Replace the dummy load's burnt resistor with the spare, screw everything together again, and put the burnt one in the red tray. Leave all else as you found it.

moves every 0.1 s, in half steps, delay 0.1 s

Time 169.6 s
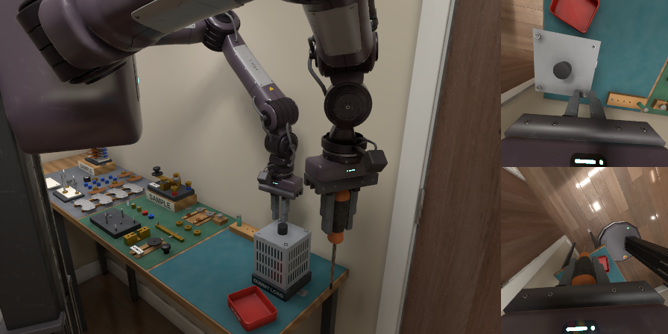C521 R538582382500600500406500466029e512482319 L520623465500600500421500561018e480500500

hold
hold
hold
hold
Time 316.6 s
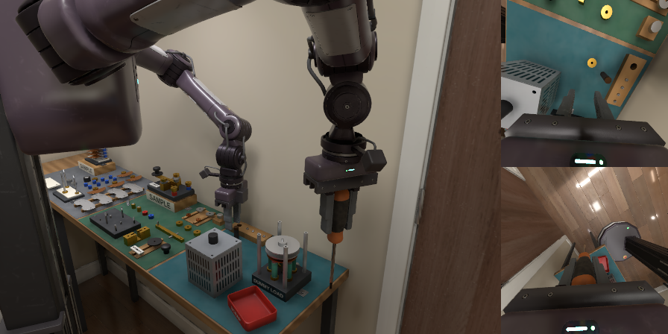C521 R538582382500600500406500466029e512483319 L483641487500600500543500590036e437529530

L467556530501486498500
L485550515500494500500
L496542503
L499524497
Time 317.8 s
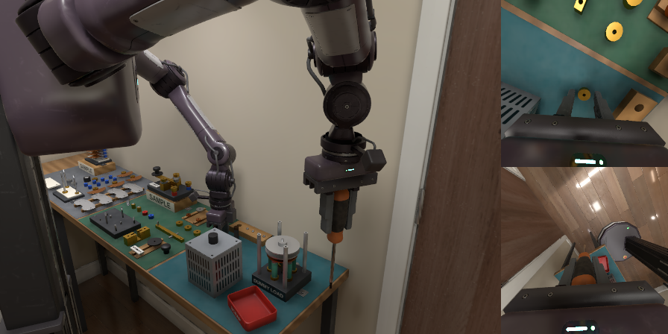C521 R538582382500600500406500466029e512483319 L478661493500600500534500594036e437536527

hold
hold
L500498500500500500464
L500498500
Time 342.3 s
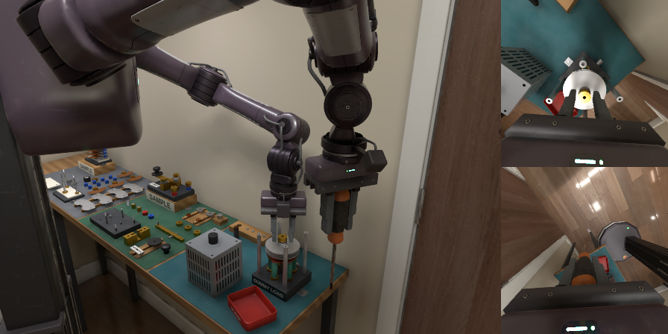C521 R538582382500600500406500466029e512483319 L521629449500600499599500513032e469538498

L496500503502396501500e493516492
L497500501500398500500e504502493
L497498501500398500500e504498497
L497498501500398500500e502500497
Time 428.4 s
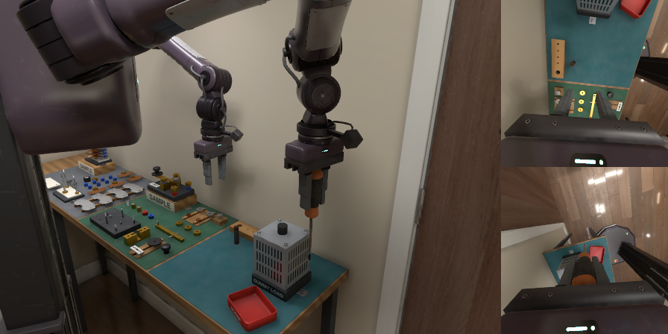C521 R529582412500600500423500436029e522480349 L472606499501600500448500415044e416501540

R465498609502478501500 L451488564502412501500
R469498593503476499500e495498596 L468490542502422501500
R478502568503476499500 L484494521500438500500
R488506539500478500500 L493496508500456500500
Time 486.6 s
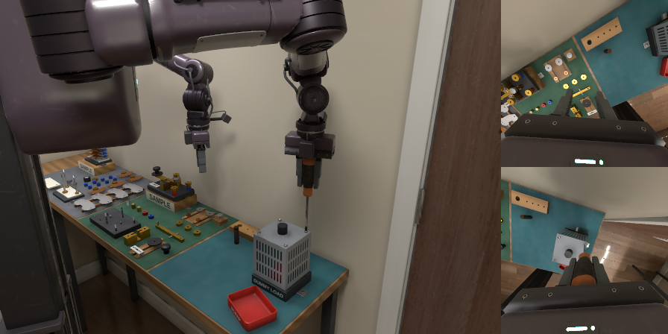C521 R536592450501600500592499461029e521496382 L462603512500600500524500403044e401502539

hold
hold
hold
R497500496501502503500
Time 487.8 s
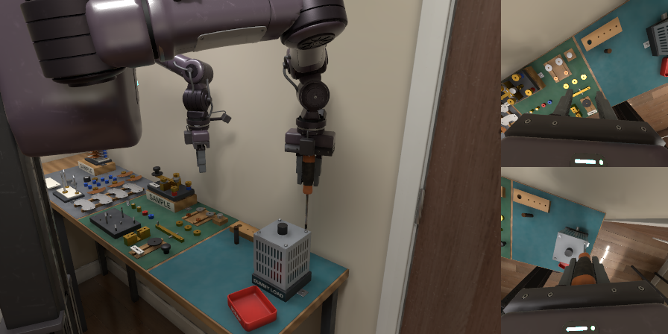C521 R536590451500600500596500473029e521493383 L462603512500600500524500403044e401503539

R496490495501414498500
R494488499503404499500
R491488500500402500500e488466518
R485490506500402500500e484466525
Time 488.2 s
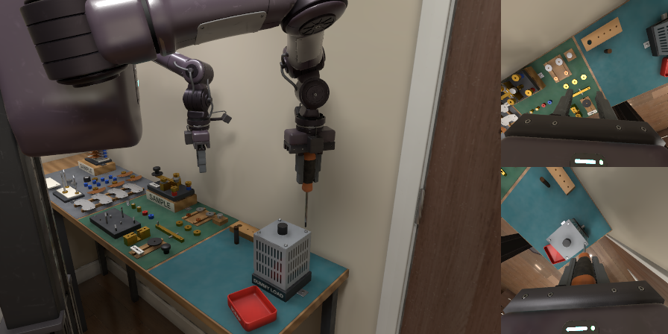C521 R535588451500600500591500542029e520487384 L462603512500600500524500403044e401503539

R481492510500402500500e483472527
R476496514500400500500e481476531
R474496518501402498500e478476531
R471498518501402498500e477480533
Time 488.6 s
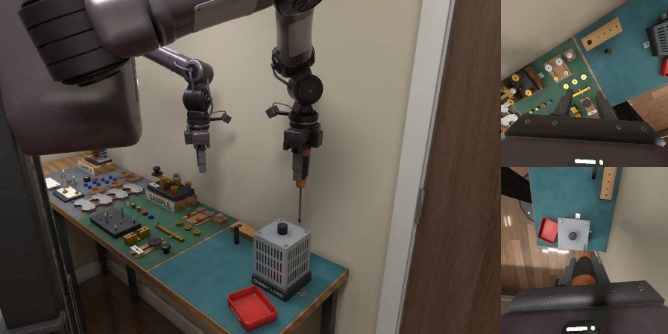C521 R530587455500600500536500593029e515480389 L462604512500600500524500403044e401503539

R471498518500402500500e482490529
R473498519500402500500e487500523
R473498519500402500500e493514521
R476498519502402501500e492510518
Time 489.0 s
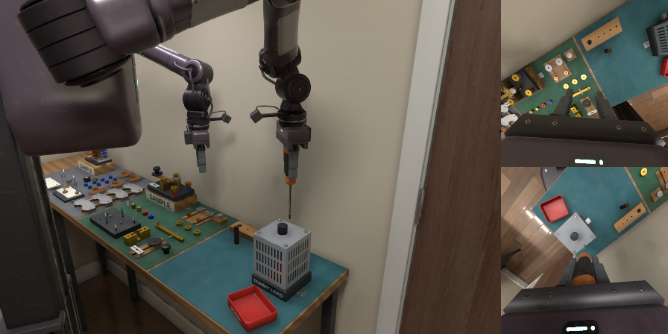C521 R525587460500600500462500593029e513479394 L462603512500600500524500403044e401503539

R479498518502400501500e492510518
R482500513501400498500e494510515
R486502508501402498500e497514514
R491504504500402500500e499514511
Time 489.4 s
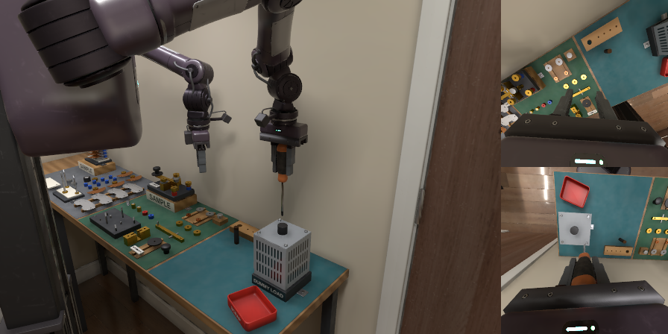C521 R521588463500600500408500540029e512481397 L462603512500600500524500403044e401503539

R497506501500402500500e500514509
R498506499500400500500e498510508
R499504497500408500500e499510506
R499502497500444500500
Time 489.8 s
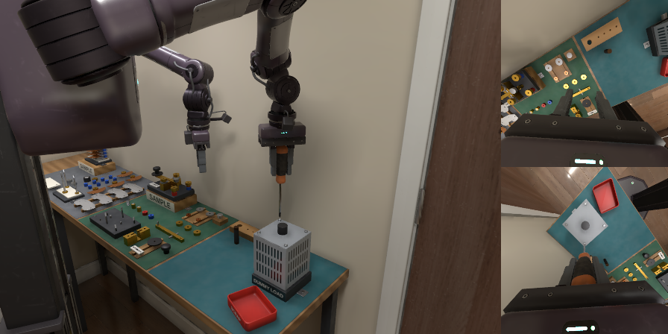C521 R521589464500600500405500468029e512483398 L462603512500600500524500403044e401503539

R499500497502482501500
hold
R498498495500500500500
hold
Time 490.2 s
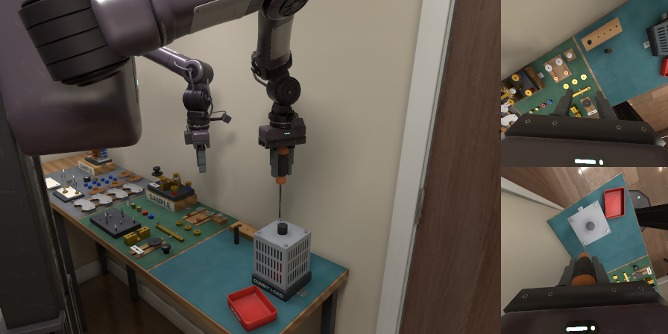C521 R521590464500600500408500460029e512483398 L462603512500600500524500403044e401503539

R497506496500502500500
R497512496501512498500
R497510496501548498500
R496504495500584500500
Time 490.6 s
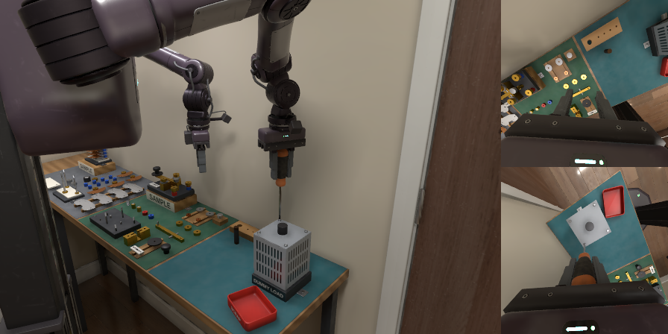C521 R520591464500600500403500476029e513485397 L462603512500600500524500403044e401503539

R497504496500600500500
R497504496502602501500
R497504496502602501500
R497504498502604501500
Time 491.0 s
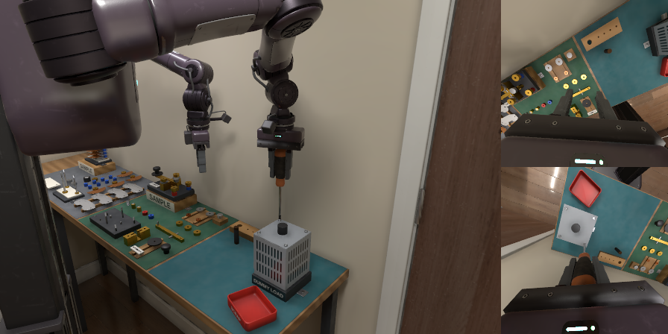C521 R520591464500600500413500550029e515492395 L462603512500600500524500403044e401503539

R497504498500604500500
R497504498500602500500e502520501
R497504498502602501500e498508503
R498504499500604500500e496500507
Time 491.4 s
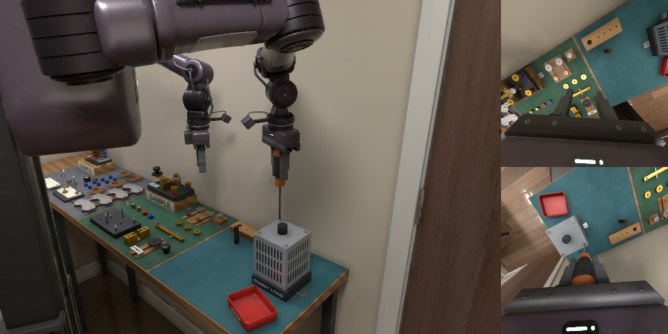C521 R520591464500600500474500597029e516496394 L462603512500600500524500403044e401503539

R498504499500604500500e496504507
R498504499500602500500e501508503
R498504499500602500500e501506503
R499504497502604501500e499504502
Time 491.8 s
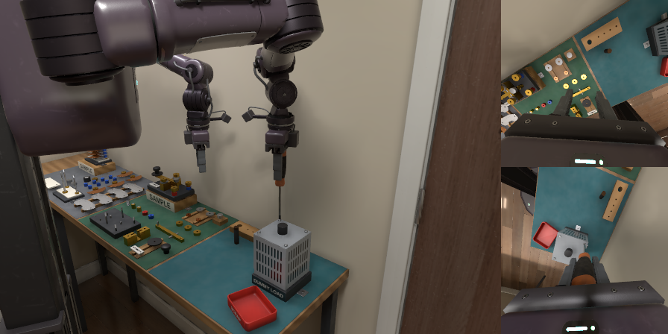C521 R520591465500600500550500587029e516496395 L462603512500600500524500403044e401502539

R499504497500604500500e497502505
R499504497500602500500e496506507
R499504497500602500500e497510505
R499504497500604500500e497508505
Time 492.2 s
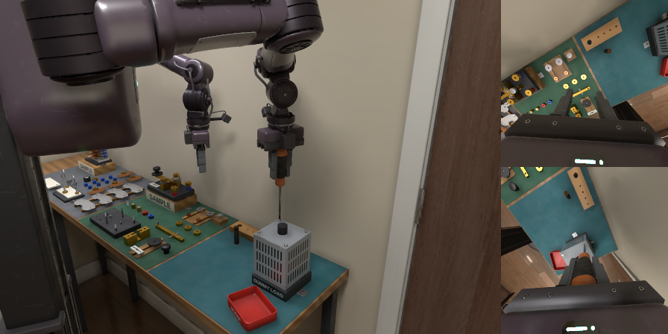C521 R520591465500600500597500526029e516497395 L462603512500600500524500403044e401503539

R500504496500602500500e497504505
R500504496500602500500e501502503
R500504496500604500500e497498505
R500504496500604500500e497506505
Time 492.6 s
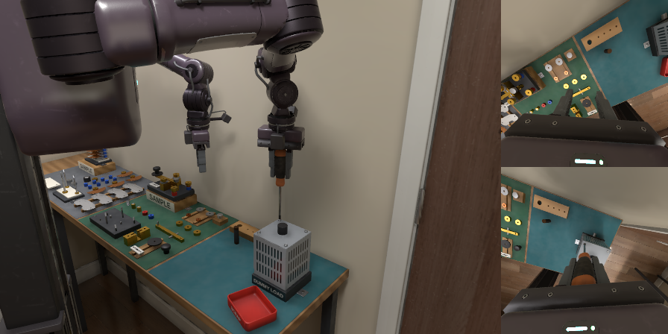C521 R521591465500600500586500450029e516496395 L462603512500600500524500403044e401503539

R500504496500602500500
R500504496500596500500
R500504496502560501500
hold
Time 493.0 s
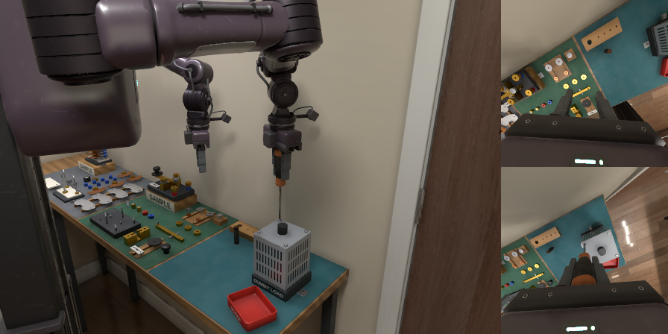C521 R521591465500600500539500408029e516500394 L462603512500600500524500403044e401503539

hold
R497502496501502498500
hold
R497502496500500500500
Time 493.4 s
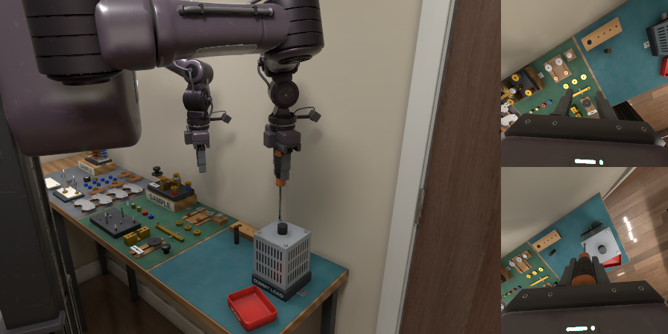C521 R521591465500600500538500407029e517501394 L462603512500600500524500403044e401503539

hold
R497494496
R497488496500492500500e497488505
R497488498500454500500e495478509
R496494500500414500500e493474512
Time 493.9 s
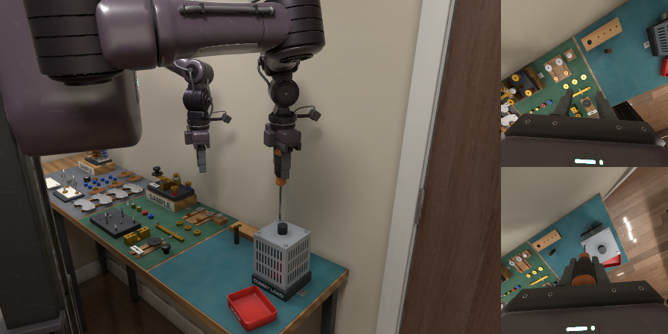C521 R521590465500600500545500411029e516498394 L462603512500600500524500403044e401503539

R497496498500398500500
R497498498501396498500
R497498496501396498500e489470512
R497498496500394500500
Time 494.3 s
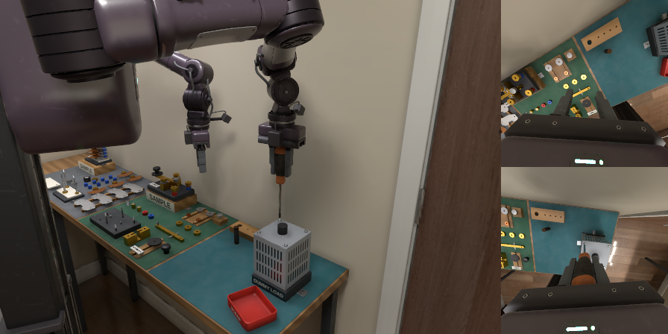C521 R520590465500600500594500467029e515492396 L462603512500600500524500403044e401503539

R496498495500394500500
R496496495500394500500e485472515
R496498495500394500500
R496498495501394498500
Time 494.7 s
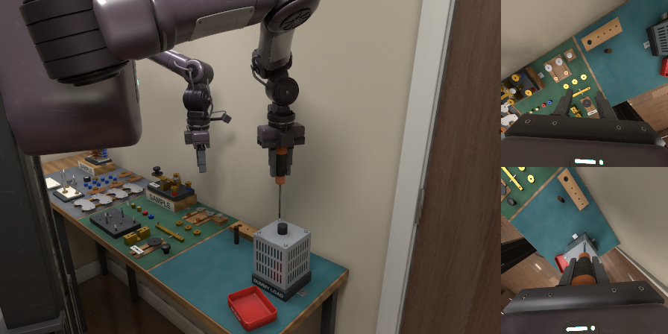C521 R520590465500600500588500547029e512485398 L462603512500600500524500403044e401503539

R497498494501394498500e495494504
R498498495500396500500e499502502
R498498495500396500500e498502503
R498498495500394500500e498502503
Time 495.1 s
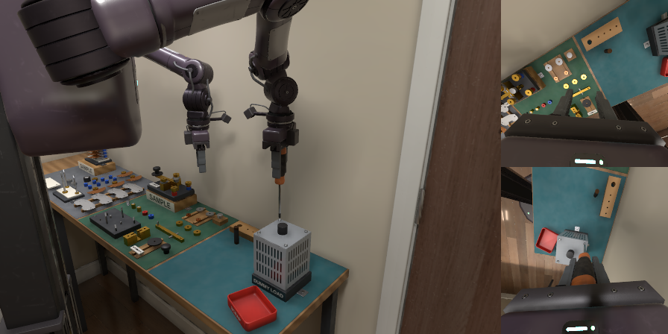C521 R520590464500600500526500596029e512483398 L462603512500600500524500403044e401503539

R498498495500394500500e499502502
R498498495500394500500e502506501
R500498496500394500500e499502502
R500498496500394500500e498502503
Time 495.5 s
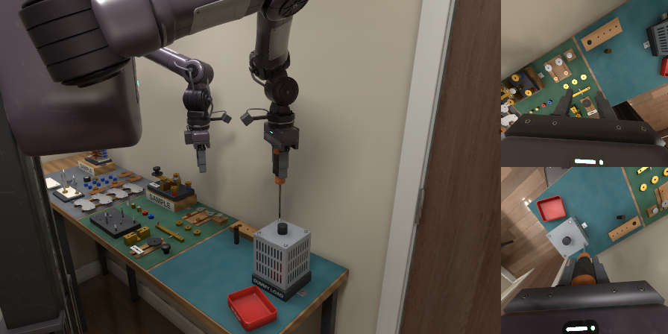C521 R520590464500600500448500585029e512483398 L462603512500600500524500403044e401503539

R500498496500394500500e499504502
R500498496500394500500e499502502
R500498496500394500500e498500503
R500498496500394500500e497500505
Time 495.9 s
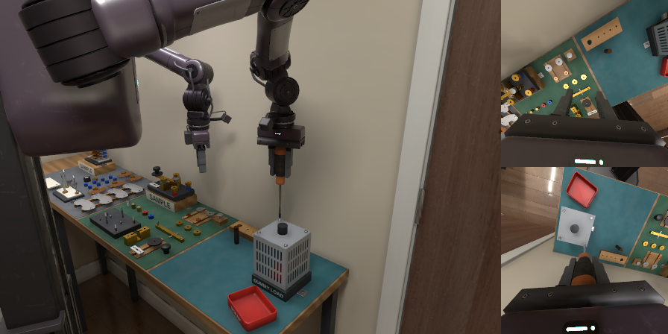C521 R520590464500600500402500520029e512483398 L462603512500600500524500403044e401503539

R501498498500394500500e497502505
R501498498502402501500e501508503
R499498497502440501500
R499498497500480500500
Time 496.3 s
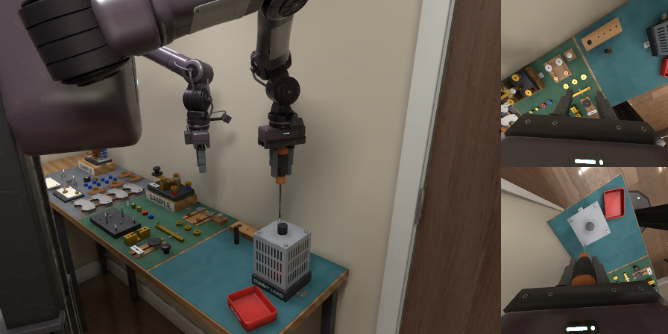C521 R521590464500600500414500448029e512483397 L462603512500600500524500403044e401503539

R497498496
hold
R499500497
R499506497501504498500
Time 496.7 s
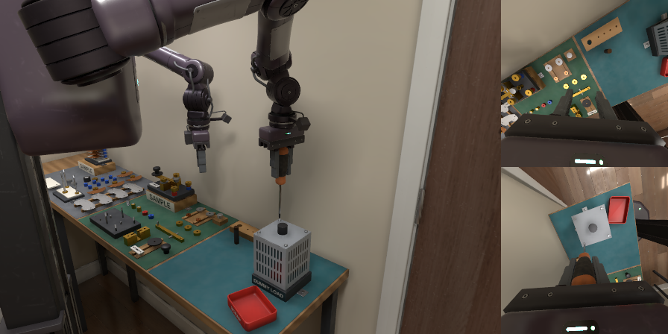C521 R521590464500600500416500445029e512483398 L462603512500600500524500403044e401503539

R497512496501512498500
R497510496500548500500
R497504496500586500500
R496504495502604501500
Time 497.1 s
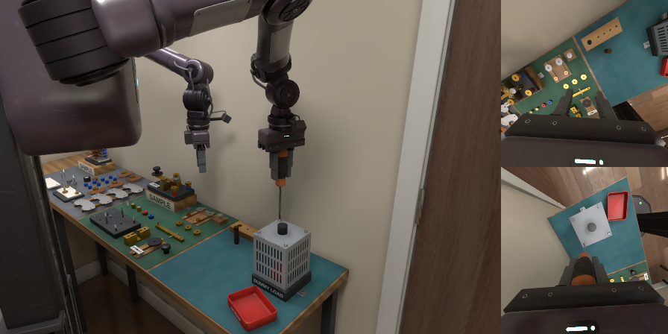C521 R520591464500600500405500469029e513487397 L462603512500600500524500403044e401503539

R496504495502606501500
R497504496502606501500
R497504498502606501500
R497504498500608500500
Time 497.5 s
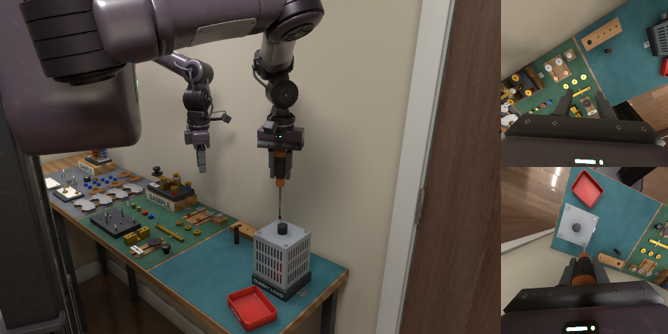C521 R520591464500600500412500547029e516494395 L462603512500600500524500403044e401503539

R497504498500608500500e502520501
R497504498502606501500e498502503
R497504498502606501500e498504503
R498504499500606500500e495508509
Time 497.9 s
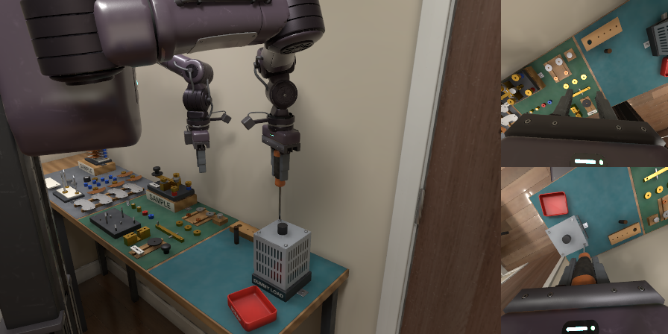C521 R520591464500600500474500596029e516496394 L462603512500600500524500403044e401503539

R498504499500606500500e495504509
R498504499500608500500e496504507
R498504499500608500500e496500507
R499504497500606500500e496500507
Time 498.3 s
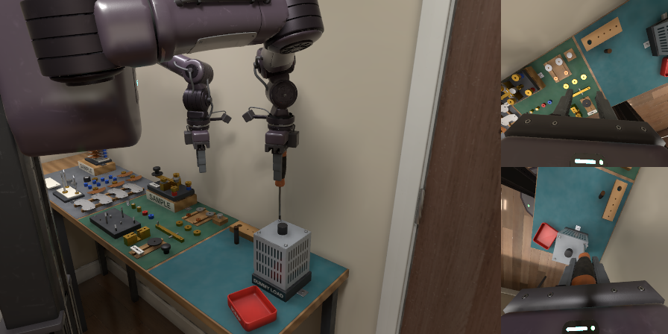C521 R520591465500600500552500585029e516496395 L462603512500600500524500403044e401503539

R499504497500606500500e501508503
R499504497500606500500e497508505
R501504498500606500500e501508503
R500504496500606500500e497504505
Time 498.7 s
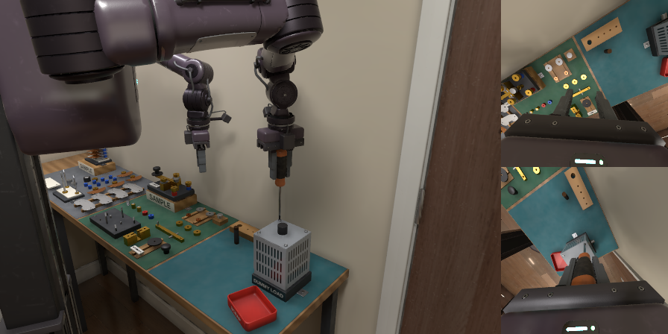C521 R520591465500600500598500521029e516497395 L462604512500600500524500403044e401503539

R500504496500608500500e497498505
R500504496500608500500e498508503
R500504496500606500500e497506505
R500504496500606500500
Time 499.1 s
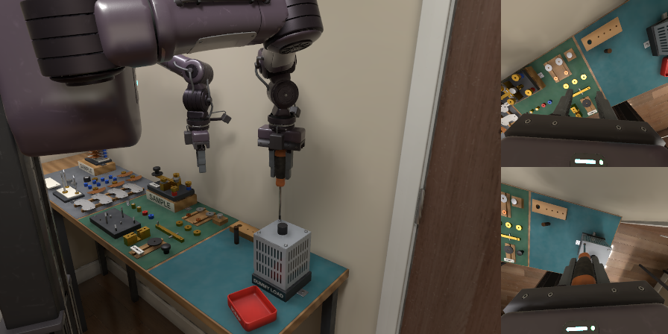C521 R521591465500600500582500443029e516497395 L462603512500600500524500403044e401503539

R500502496500598500500
R498494495500562500500
R498488495502514501500
R497488496501458498500e498480503
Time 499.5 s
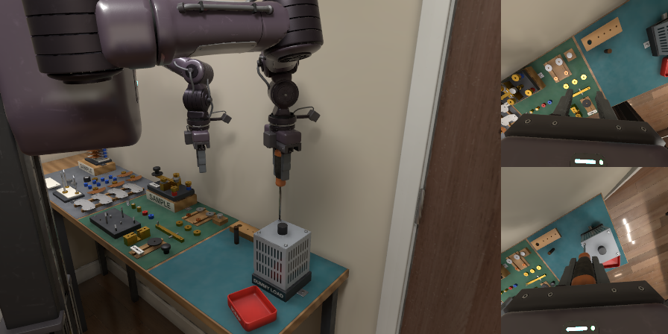C521 R521591465500600500539500408029e517500394 L462603512500600500524500403044e401503539

R497494498501416498500e490470515
R494496499500398500500
R494496499500394500500
R497496498500394500500
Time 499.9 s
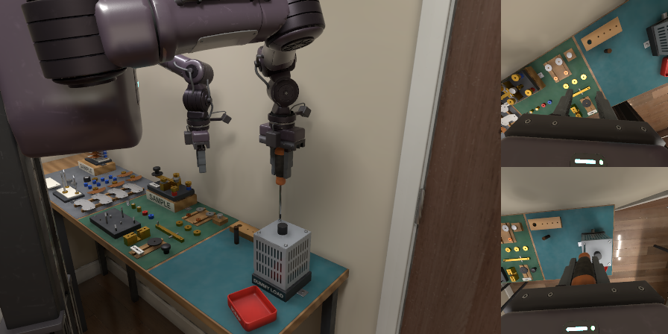C521 R520590465500600500586500449029e515493395 L462603512500600500524500403044e400503539

R497500496500394500500
R497500496500396500500
R497498494501396498500
R497496494501394498500
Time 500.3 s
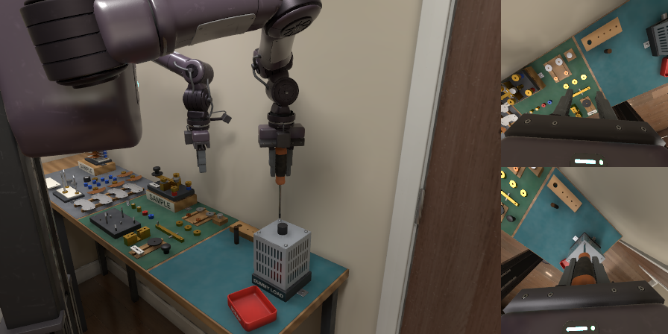C521 R520590465500600500596500527029e513488397 L462603512500600500524500403044e401503539

R496496495500394500500
R497498496500394500500
R498498495500394500500e496498507
R498498495500396500500e502506501
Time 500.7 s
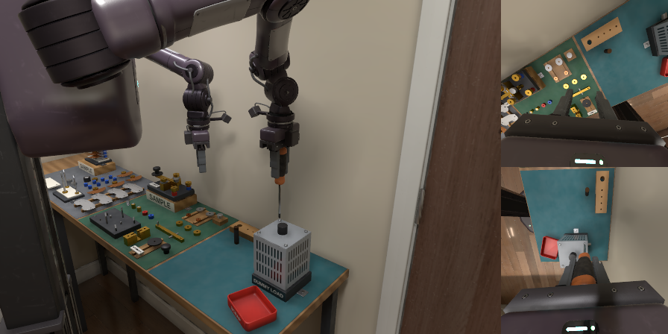C521 R520590465500600500545500589029e512483398 L462603512500600500524500403044e401503539

R498500495501394498500e502506501
R498498495501394498500e499502502
R498498495500394500500e498502503
R498498495500394500500e499502502
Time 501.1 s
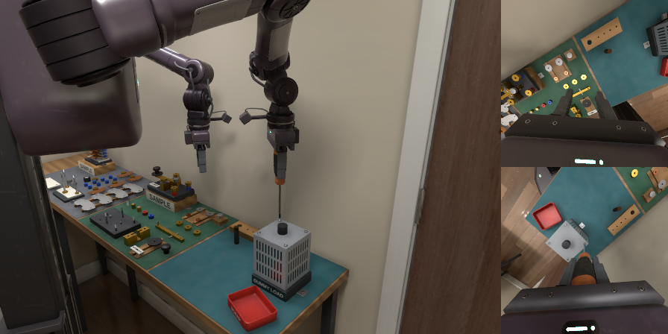C521 R520590464500600500466500594029e512483398 L462603512500600500524500403044e401503539

R498498495500394500500e500506504
R500498496500394500500e497502505
R502498497500394500500e494496506
R500498496500394500500e497502505
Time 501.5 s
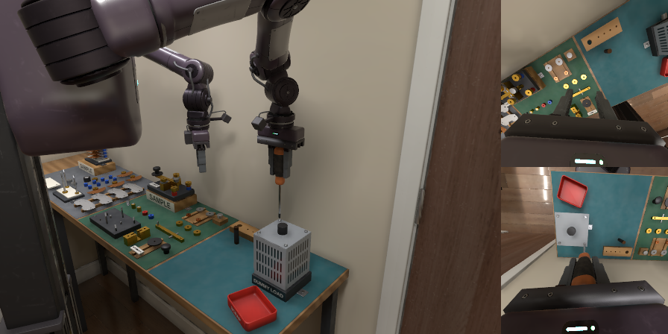C521 R520590464500600500408500540029e512483398 L462603512500600500524500403044e401503539

R500498496500394500500e499502502
R501498498500394500500e499508506
R501498498500402500500e501508503
R499498497500440500500
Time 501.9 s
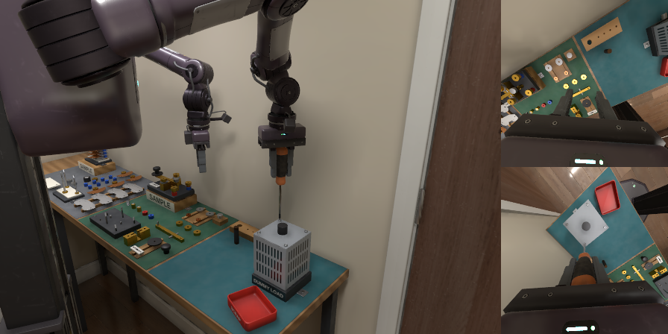C521 R521590464500600500408500461029e512484398 L462603512500600500524500403044e401503539

R499498497500480500500
hold
hold
R498506495501504498500
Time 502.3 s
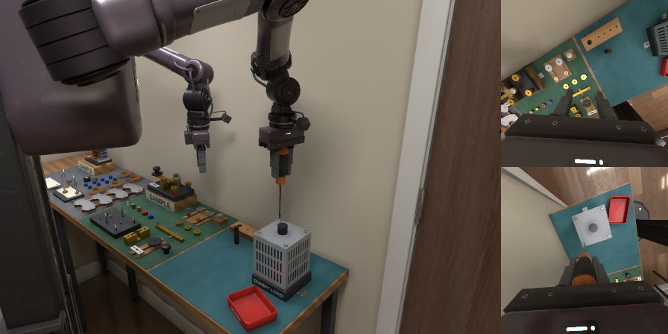C521 R521590464500600500416500445029e512483398 L462603512500600500524500403044e401503539

R498514495503514499500
R497510496502548501500
R497502496500586500500
R495502497500604500500
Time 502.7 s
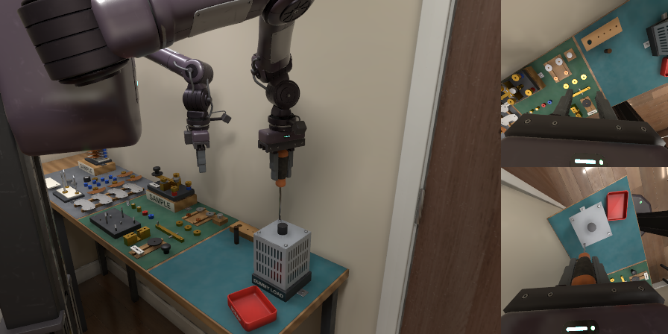C521 R521591464500600500405500469029e514487397 L462603512500600500524500403044e401503539

R497504496500606500500
R497502496502606501500
R497502496502606501500
R497502498500606500500e501524503
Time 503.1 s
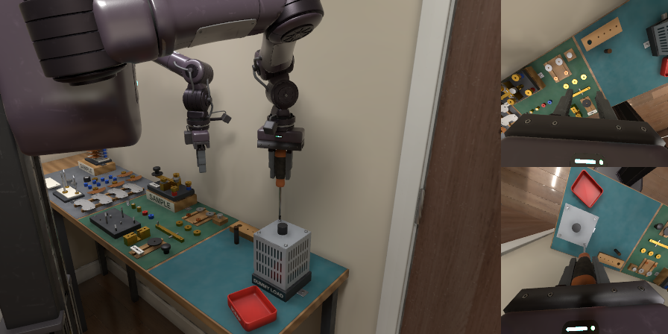C521 R520591464500600500412500547029e516495394 L462603512500600500524500403044e401503539

R497504498500608500500e501518503
R497502498500608500500e496506507
R497502498500606500500e496504507
R498502499500606500500e496506507
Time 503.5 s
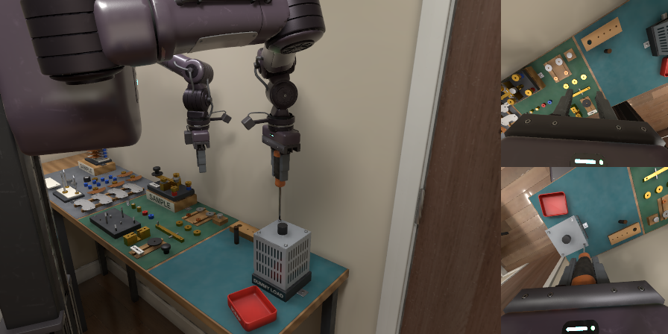C521 R520591464500600500474500597029e516496394 L462604512500600500524500403044e401503539

R498504499500606500500e495504509
R498502499500606500500e495506509
R498502499500606500500e496502507
R499502497500608500500e496502507
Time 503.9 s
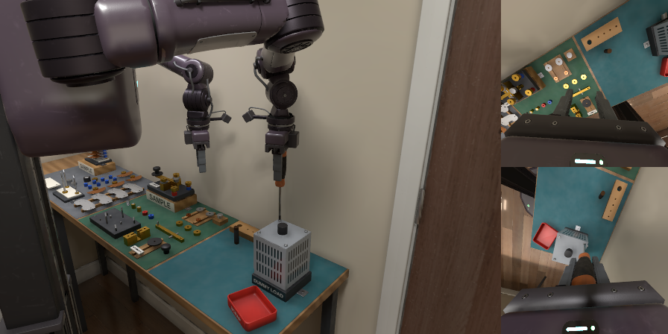C521 R520592465500600500552500585029e516496395 L462603512500600500524500403044e401504539

R499502497500606500500e501508503
R499502497500606500500e496508507
R499502497500606500500e496506507
R499502497500606500500e497508505
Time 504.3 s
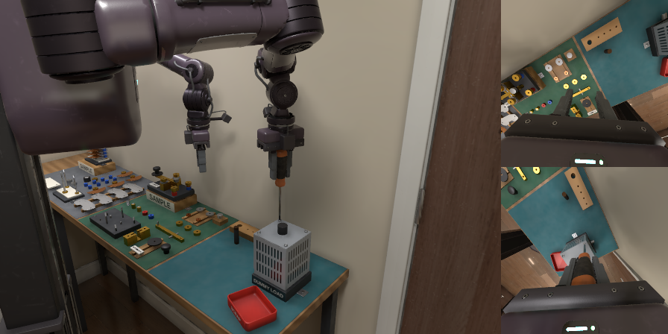C521 R520592465500600500598500521029e516497395 L462604512500600500524500403044e401503539

R500502496500606500500e497500505
R500502496500608500500e497504505
R500502496500608500500e497504505
R500502496500606500500
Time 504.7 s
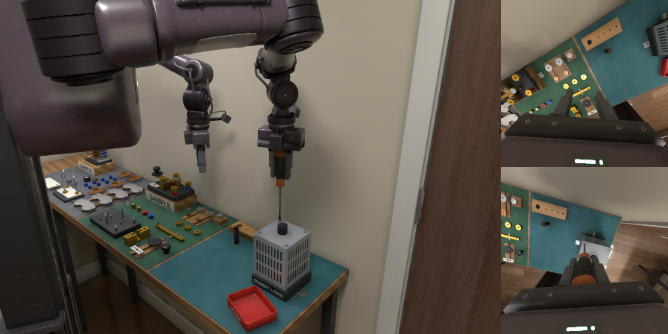C521 R521592465500600500582500443029e516497395 L462603512500600500524500403044e401503539

R500502496500598500500
R500494496502562501500e501508498
R498488495502514501500
R497488496501458498500
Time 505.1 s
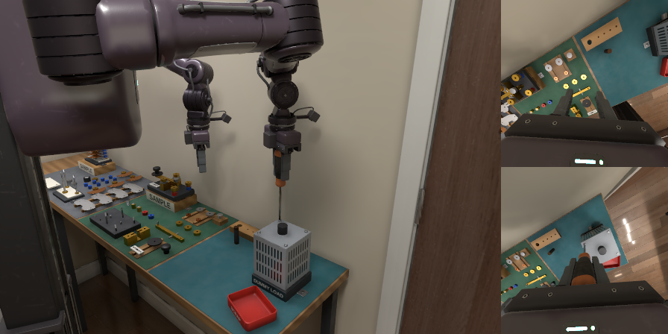C521 R521591465500600500539500408029e517498394 L462603512500600500524500403044e401502539

R495494497501414498500
R494496499500398500500
R497498498500396500500
R497498498500394500500
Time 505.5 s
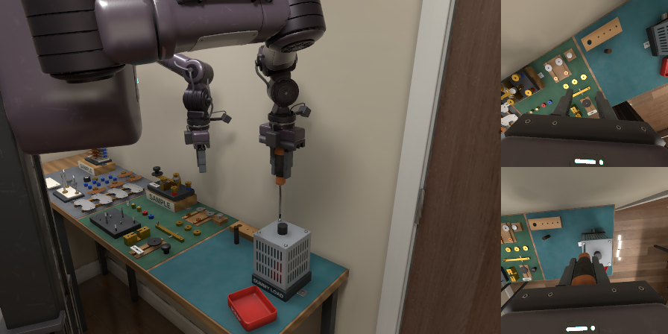C521 R520590465500600500586500449029e516494395 L462603512500600500524500403044e401502539

R497498498500394500500
R497498496501394498500
R496496495501394498500e485470515
R496496495500394500500
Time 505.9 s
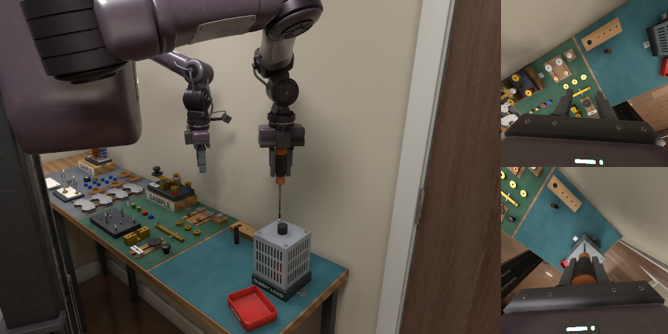C521 R520590465500600501596500528029e514488397 L462603512500600500524500403044e401503539

R496498495500394500500
R496498495501394498500e490484510
R498498495501396498500e495494504
R501498494500396500500e498502503
